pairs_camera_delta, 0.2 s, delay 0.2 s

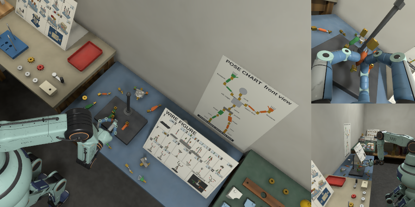R -216 86 1520, 42 -69 58, 90 40 -17, 7, tips 0 -15 131, 7 8 130, -7 7 131. Base. Camera 2192, 9 -44 -89

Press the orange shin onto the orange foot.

position x=+59 y=-29 z=+4 rotation rx=+3.5 ry=+15.0 rz=+7.7 grip=-7 thumb thumb_x=+0 thumb_y=+8 thumb_z=-4 index index_x=-6 index_y=-7 index_z=-7 middle middle_x=+7 middle_y=-7 middle_z=-7 | base forward=+0 left=+0 turn_left=+0.0
